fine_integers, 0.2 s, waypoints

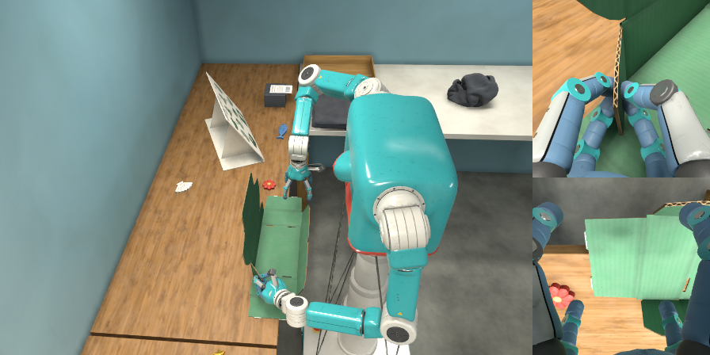R 276 -254 918, 0 0 -100, 71 70 0, 115, tips 0 -64 124, 64 0 124, 0 64 123, -64 0 123. L 390 131 865, 61 -73 -32, -42 -64 65, 0, tips 0 5 121, 9 0 122, 0 -8 122, -7 0 123. Base. Camera 249 984 2102, 9 -74 -67, -100 -8 -4
27570,-25386,91827,12164,28923,-14,11531,0,-6443,12352,6424,0,12360,0,6428,12328,-6378,0,12343,39007,13059,86506,20300,-1218,9979,0,0,517,12110,896,0,12169,0,-805,12159,-709,0,12297,0,0,0

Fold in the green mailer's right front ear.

27648,-25393,91794,12168,28935,-20,11467,0,-6431,12356,6430,0,12363,0,6439,12343,-6369,0,12351,39080,12953,85347,20864,-1481,9967,0,0,-1383,10710,-2330,0,9374,-100,2220,9552,2869,0,8514,2,2,-3
